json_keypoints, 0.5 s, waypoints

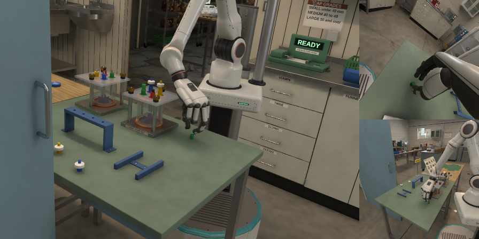R 423 -76 53, 1 0 -100, 50 87 0, 27, tips 21 42 176, 34 90 178, 9 90 178, -14 57 94, -30 56 84. Base. Camera 1745 91 611, -92 -16 -37, -21 97 11
{"arm": {"points": [422.0, -76.0, 173.4, 411.4, -96.4, 53.3, 434.9, -55.7, 53.5], "thumb": [21.2, 42.2, 176.4], "index": [33.5, 90.5, 178.2], "middle": [9.4, 90.4, 177.9], "ring": [-13.9, 57.0, 93.7], "little": [-30.3, 55.7, 84.3]}, "base": [0.0, 0.0, 0.000]}

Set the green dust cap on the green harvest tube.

{"arm": {"points": [422.0, -76.5, 168.2, 413.5, -93.2, 48.1, 432.7, -59.9, 48.3], "thumb": [21.3, 45.5, 175.4], "index": [33.5, 88.1, 177.2], "middle": [9.3, 88.2, 176.8], "ring": [-14.9, 57.0, 93.7], "little": [-29.3, 55.7, 84.3]}, "base": [-0.2, -0.1, 0.000]}
